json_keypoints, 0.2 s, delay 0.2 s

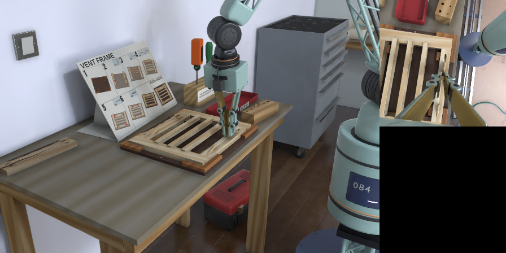R 339 -439 65, -15 0 -99, 0 100 0, 7. Camera 1458 133 627, -77 -50 -40, -54 84 -1
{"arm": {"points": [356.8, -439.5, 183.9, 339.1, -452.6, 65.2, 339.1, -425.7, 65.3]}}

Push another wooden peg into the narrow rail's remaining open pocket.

{"arm": {"points": [330.4, -439.6, 179.6, 316.9, -449.7, 60.4, 316.9, -429.7, 60.4]}}
